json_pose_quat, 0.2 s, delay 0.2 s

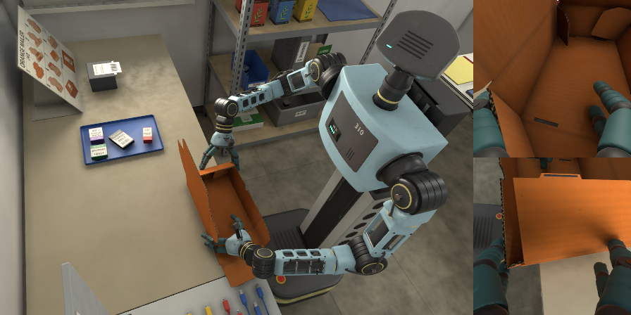R 406 -197 817, 18 56 -81, 98 -3 20, 112, tips 18 -65 132, 19 76 126, -19 66 131, -19 -67 131. L 464 39 780, 31 -80 -52, -93 -36 -1, 106, tips 19 60 131, 19 -62 130, -19 -60 131, -19 60 131. Base. Camera 677 475 1794, -28 -56 -78, -95 29 13
{"right": {"position": [0.406, -0.197, 0.817], "rotation": [0.136, -0.664, -0.682, -0.276], "gripper": 0.112, "thumb": [0.018, -0.065, 0.132], "index": [0.019, 0.076, 0.126], "middle": [-0.019, 0.066, 0.131], "ring": [-0.019, -0.067, 0.131]}, "left": {"position": [0.464, 0.039, 0.780], "rotation": [0.274, 0.717, -0.494, 0.408], "gripper": 0.106, "thumb": [0.019, 0.060, 0.131], "index": [0.019, -0.062, 0.130], "middle": [-0.019, -0.060, 0.131], "ring": [-0.019, 0.060, 0.131]}, "base": [0.000, 0.000, 0.000]}

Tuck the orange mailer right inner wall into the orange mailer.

{"right": {"position": [0.404, -0.191, 0.813], "rotation": [0.039, -0.681, -0.719, -0.135], "gripper": 0.109, "thumb": [0.019, -0.064, 0.131], "index": [0.019, 0.052, 0.135], "ring": [-0.019, -0.066, 0.131]}, "left": {"position": [0.465, 0.037, 0.771], "rotation": [0.256, 0.712, -0.505, 0.415], "gripper": 0.091, "index": [0.019, -0.053, 0.133], "ring": [-0.019, 0.041, 0.135]}}
